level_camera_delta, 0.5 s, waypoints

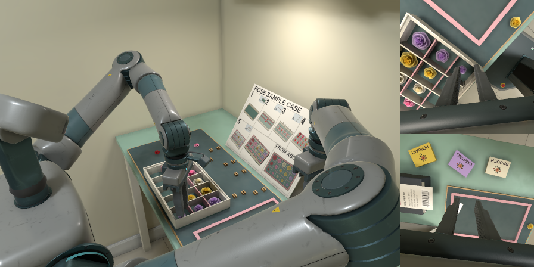R 263 554 583, 0 100 0, -89 0 -46, 34. L -87 653 699, 0 100 0, -28 0 -96, 30. Base. Camera 727, -2 49 87, 100 5 0

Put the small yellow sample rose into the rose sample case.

R501500499500500500500 L548509359500476500505 B500500500
